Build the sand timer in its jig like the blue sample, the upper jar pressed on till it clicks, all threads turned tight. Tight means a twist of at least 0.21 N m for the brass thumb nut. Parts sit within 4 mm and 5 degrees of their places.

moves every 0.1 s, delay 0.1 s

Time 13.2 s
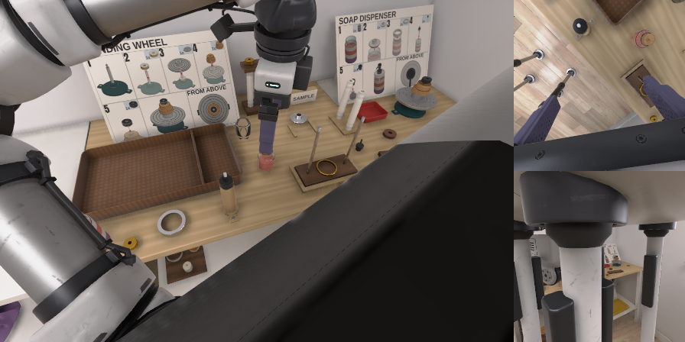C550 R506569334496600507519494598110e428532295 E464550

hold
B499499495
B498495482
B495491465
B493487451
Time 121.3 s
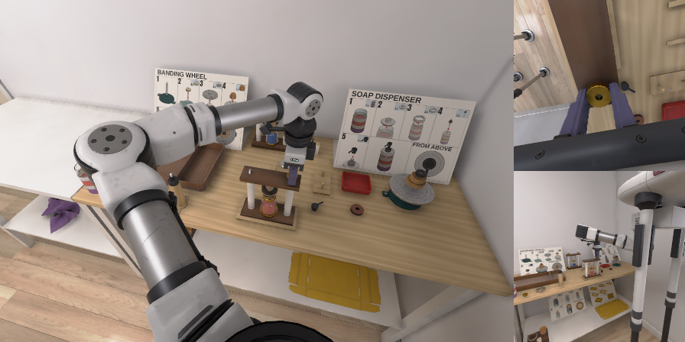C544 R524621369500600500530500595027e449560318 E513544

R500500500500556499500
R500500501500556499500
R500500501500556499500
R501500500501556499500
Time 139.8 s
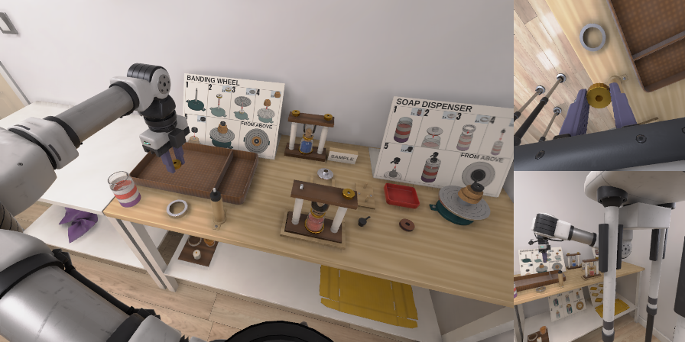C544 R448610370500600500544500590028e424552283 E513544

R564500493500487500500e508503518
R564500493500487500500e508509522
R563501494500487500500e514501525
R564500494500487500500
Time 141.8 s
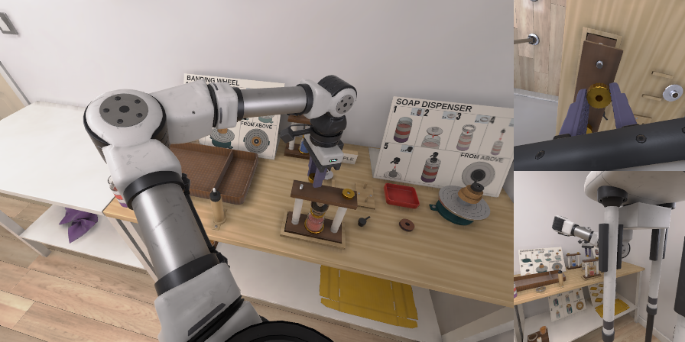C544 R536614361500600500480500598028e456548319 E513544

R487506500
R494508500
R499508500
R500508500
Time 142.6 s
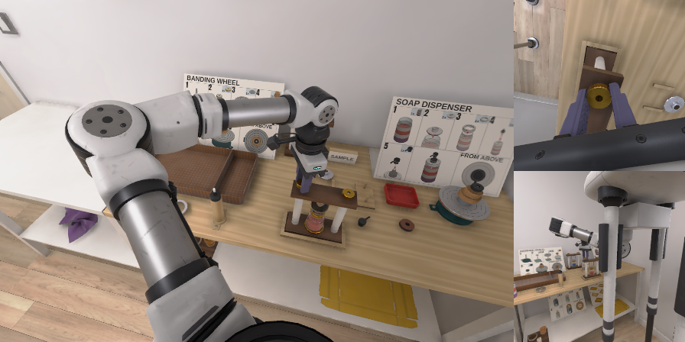C544 R530620361500600500480500598027e451551317 E513544

hold
hold
R500502500500523500506
R500502500499547500500e496517504
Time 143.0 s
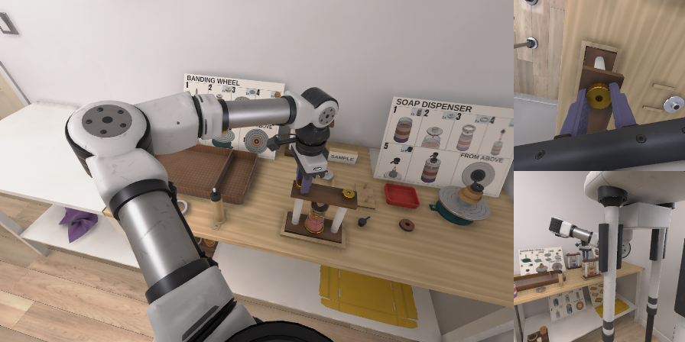C544 R530620361500600501484499599027e451551317 E513544

R500502501499556499500
R500502501499557499500
R500502501500557499500
R501502501500557499500
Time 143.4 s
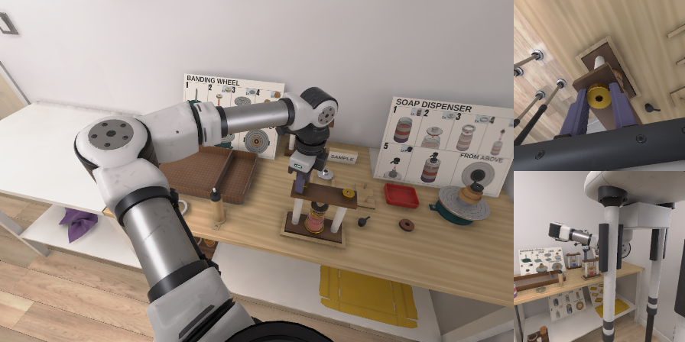C544 R530620361500600500562500578027e450557318 E513544

R501502501500557499500
R501502501500557499500
R501502500500557499500
R502502500500557499500e499516503
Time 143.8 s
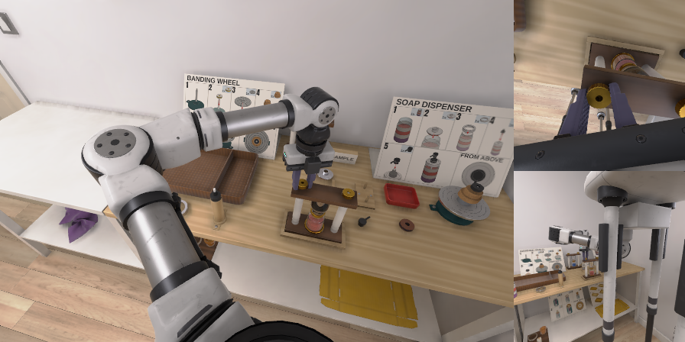C544 R530620361499600500600501505027e450562319 E513544

R502502500500557499500
R502502500499557498500
R502502500499557498500
R503502500499557499500
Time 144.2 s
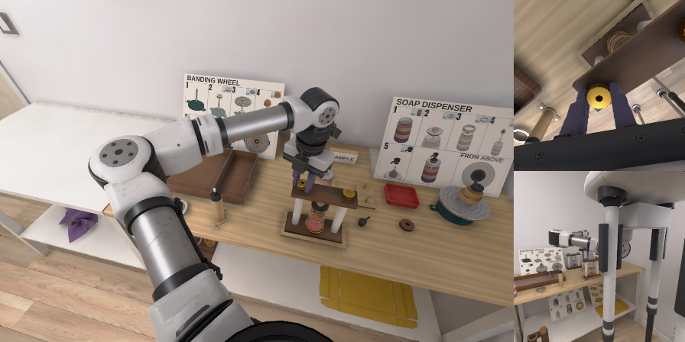C544 R529620361499600500570501428027e450567320 E513544

R503502499499557499500
R503502499499557498500
R503502499499557498500
R503502499499557499500
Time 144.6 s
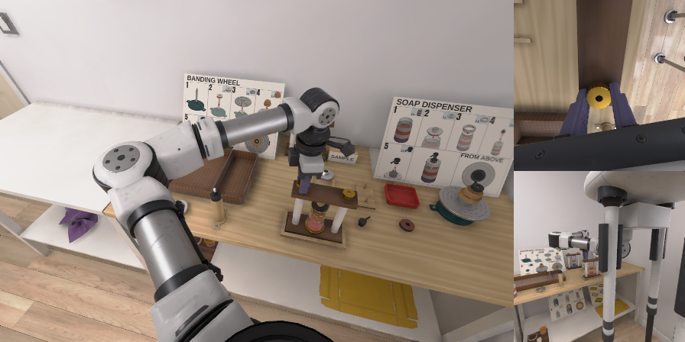C544 R529620361499600501492501400027e450570321 E513544

R503502499499558499500
R502502499499558499500e501513502
R502502499499557499500
R502502499498557499500
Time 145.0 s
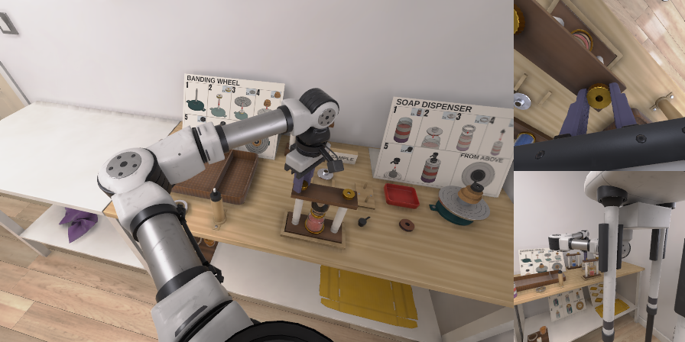C544 R529620361499600501419500441027e449574321 E513544

R502502499498557499500
R502502499499557499500
R501502500499557499500
R501502500499557499500
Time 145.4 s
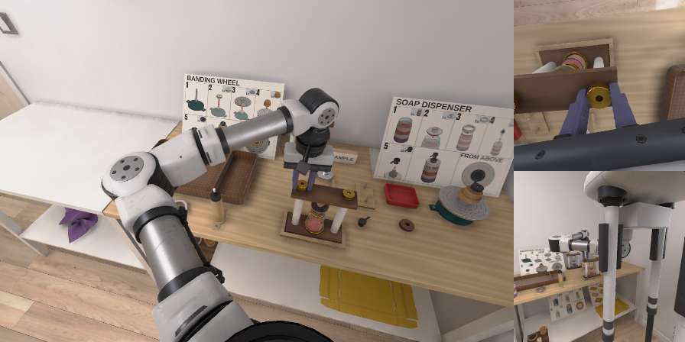C544 R529620361499600500402499522027e450576321 E513544

R501502500499557499500
R501502500499553499500
R501502500499533499500
R501502500499512499500
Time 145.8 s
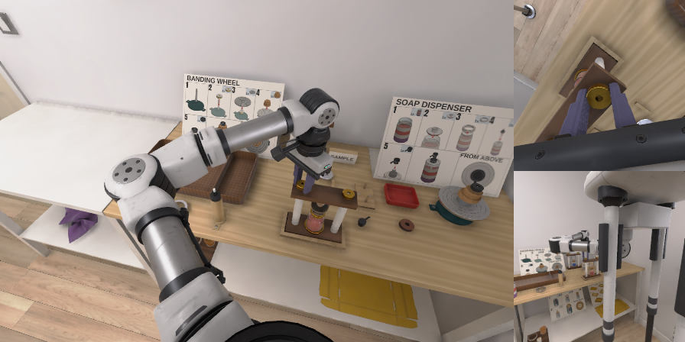C544 R529620361499600500446499584027e450578322 E513544

hold
hold
R500502500500501499510
hold
hold
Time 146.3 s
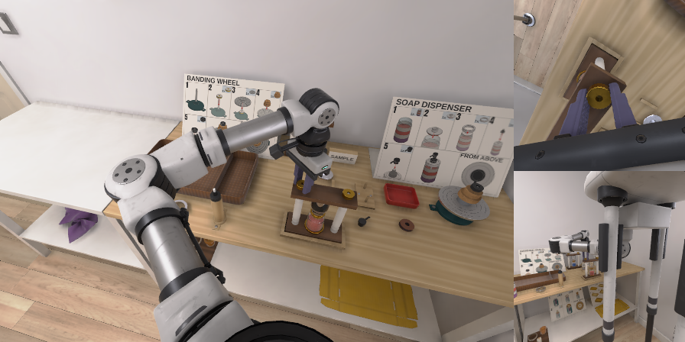C544 R529620361499600500450499587027e450578322 E513544

hold
R500500500499496500500
R501499500499476500500e501503501
R501500500500455500500
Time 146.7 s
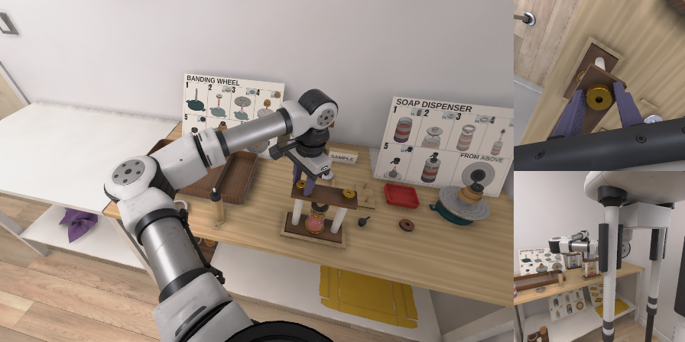C544 R529621361500600500448500586037e450578322 E513544

R500500500500445500500e498480497
R500499500500443501500
R500498501500443501500
R501500501500444500500
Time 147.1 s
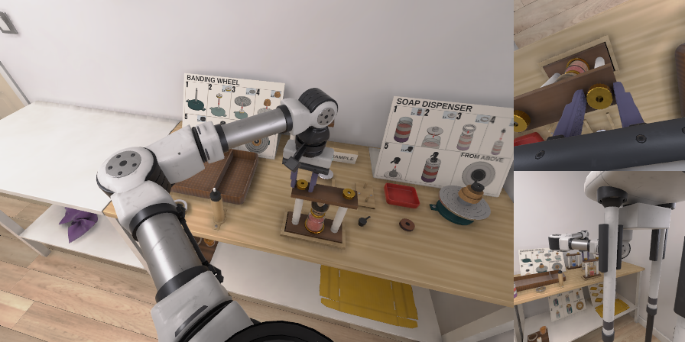C544 R530620361500600500404500526037e449573321 E513544

R500500500500444500500
R500500499499444500500
R500500500499443500500
R500500501500443501500
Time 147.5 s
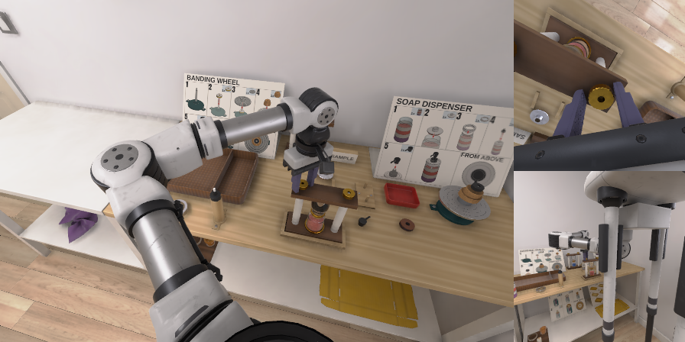C544 R530620361501600500417501445037e449569320 E513544

R500500500500444501500
R500500499499444501500
R500500500499443500500
R500499501500443500500
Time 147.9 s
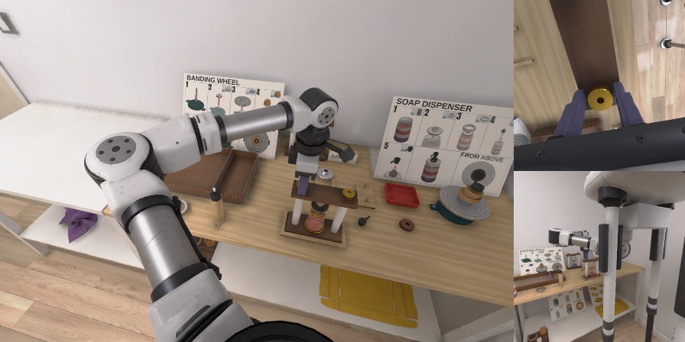C544 R530620361500600500488500401037e449564320 E513544

R500500500500444501500e499493498
R500500500499444501500
R500500500499444501500
R500500500500443501500e501490498
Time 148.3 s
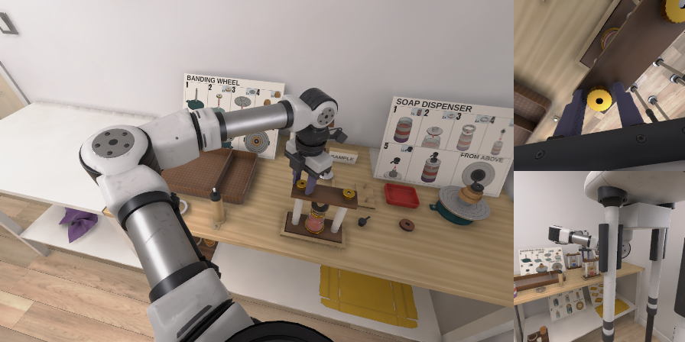C544 R530620361501600499567499426037e450561319 E513544

R500500499500443501500
R500500500500444501500
R500500500500444500500
R500500500499443500500
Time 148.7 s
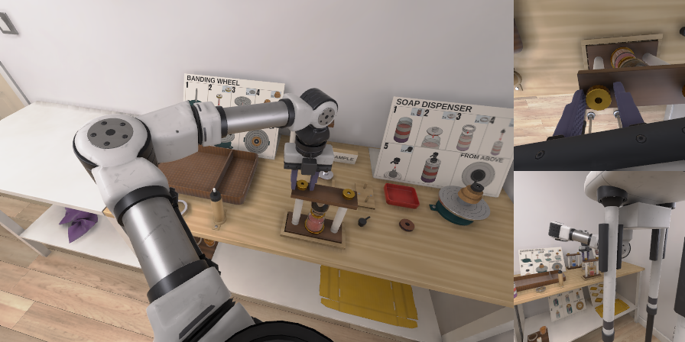C544 R530620361500600500600500502037e450556318 E513544

R499500500499443501500e504488498
R500499500499444501500e502495499
R500500500500444501500e498507501
R500500500500447501500
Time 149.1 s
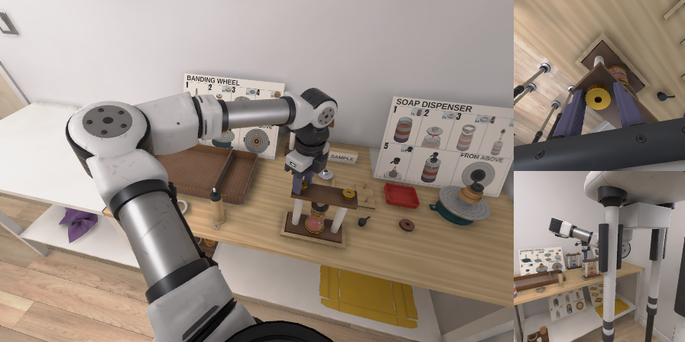C544 R530620361501600499564500577037e451551317 E513544

R500500500500467500500e500499500
R500500500500489500500
hold
hold
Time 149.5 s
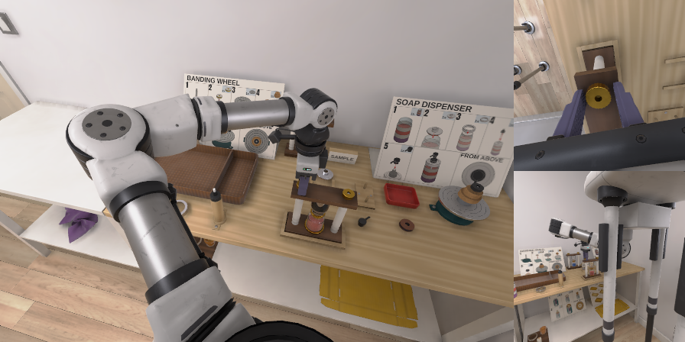C544 R530620361501600500518500598037e451552317 E513544

R500500500500500500496
hold
hold
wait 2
R500500500500500500496
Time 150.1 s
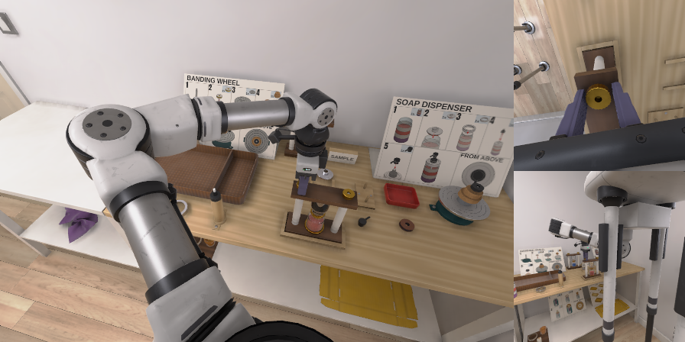C544 R530621361501600500518500598033e451552317 E513544

hold
R500500501500500500496
hold
hold
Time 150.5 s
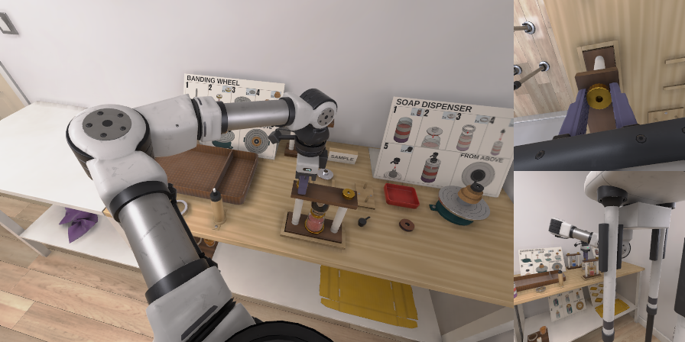C544 R530621361501600500518500598028e451552317 E513544

R500500500500504500496
R501500500500524500500
R501500500500545500500
R501500500500555499506
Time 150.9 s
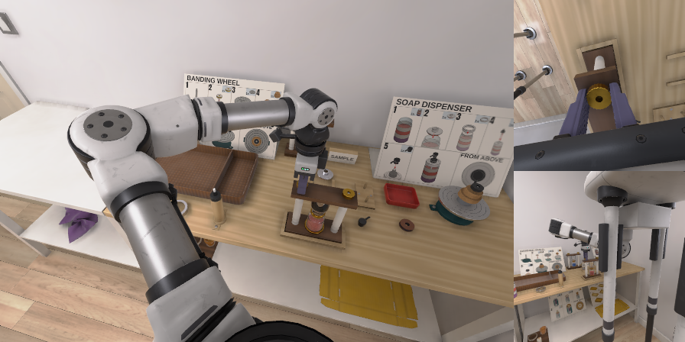C544 R530621361500600500533500594028e451553317 E513544

R501500500500557499500
R501500500500557499500
R502500500500557499500
R502500500500557499500e498516503
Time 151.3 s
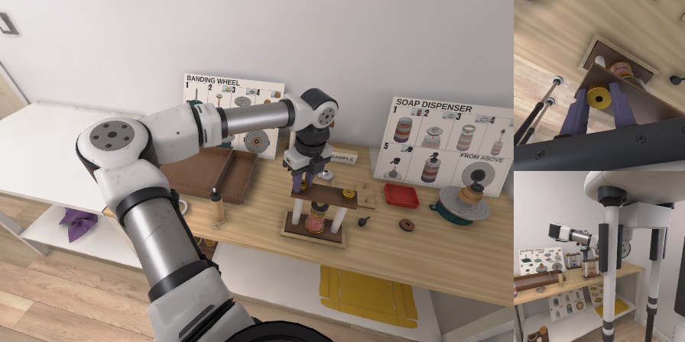C544 R530621361500600499592501538027e450558319 E513544

R502500499500556498500
R502500499500556498500
R502500499500557498500
R502500499499557498500
